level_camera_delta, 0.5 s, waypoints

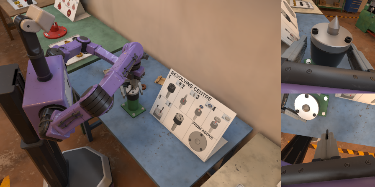R -41 813 862, 0 100 0, 87 0 -50, 4. L -56 957 945, 26 19 -95, -96 -1 -26, 94. Base. Camera 1883, -1 71 70, 100 1 0

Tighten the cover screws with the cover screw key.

R489534543499443500496 L500500500499499499469 B500500500
